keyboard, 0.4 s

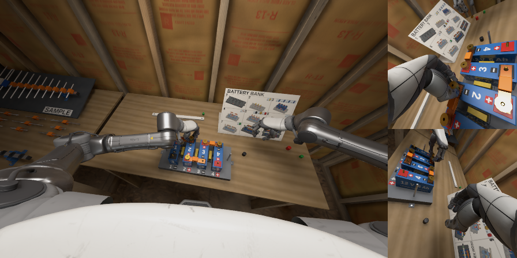R 340 568 348, 0 100 1, -78 -1 63, 29, tips 15 28 134, 26 73 135, 7 73 135, -11 44 71. L -13 620 370, 0 100 0, -81 0 -58, 18, tips 15 -32 134, 25 -65 135, 7 -66 136, -11 -47 60. Base. Head 5 55. Camera 761, 0 82 57, 100 0 0

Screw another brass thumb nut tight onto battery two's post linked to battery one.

R> x1 L> f13 x15 middle 0 1 -1
